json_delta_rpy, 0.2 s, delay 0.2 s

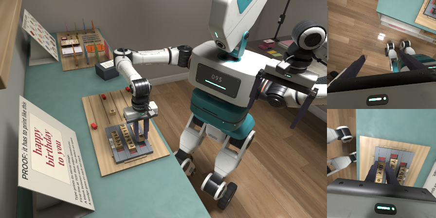R 457 -150 72, 0 0 -100, 90 -44 0, 29. L 280 265 335, 0 0 -100, 0 -100 0, 128. Base. Camera 928 330 779, -61 -48 -63, -64 76 5

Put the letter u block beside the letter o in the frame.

{"right": {"position": {"x": -0.6, "y": -0.5, "z": -10.5}, "grip": 0.01}}
